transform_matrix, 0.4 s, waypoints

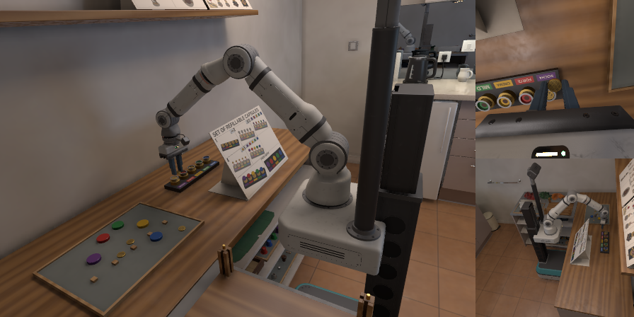R 651 72 104, 0 0 -100, 12 99 0, 24. Base. Camera -135 900 625, 47 -79 -40, -87 -48 -8
matrix: -0.992 0.124 -0.005 0.651 0.124 0.992 0.004 0.072 0.005 0.004 -1.000 0.104; gripper: 0.024
base: 0.000 0.000 0.000

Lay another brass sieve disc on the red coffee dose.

matrix: -0.992 0.123 -0.003 0.692 0.123 0.992 0.004 -0.002 0.004 0.003 -1.000 0.094; gripper: 0.019
